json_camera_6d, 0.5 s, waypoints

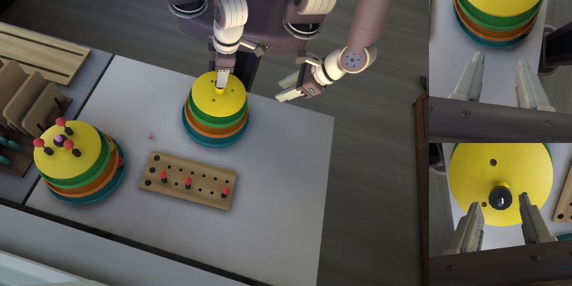R 20 -198 806, -7 42 91, 0 91 -42, 46. L 201 -155 804, -57 20 79, 30 -85 43, 40. Base. Camera 887, 8 -43 -90
{"right": {"position": [0.020, -0.198, 0.806], "rotation": [0.997, 0.035, 0.065, -0.004, 0.908, -0.420], "gripper": 0.046}, "left": {"position": [0.201, -0.155, 0.804], "rotation": [-0.763, -0.482, -0.431, 0.298, -0.854, 0.427], "gripper": 0.040}, "base": [0.000, 0.000, 0.000]}

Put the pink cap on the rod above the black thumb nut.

{"right": {"position": [-0.040, -0.182, 0.793], "rotation": [0.997, 0.052, -0.058, -0.071, 0.906, -0.416], "gripper": 0.034}, "left": {"position": [0.202, -0.155, 0.804], "rotation": [-0.765, -0.481, -0.430, 0.296, -0.854, 0.428], "gripper": 0.040}, "base": [0.001, -0.001, 0.000]}
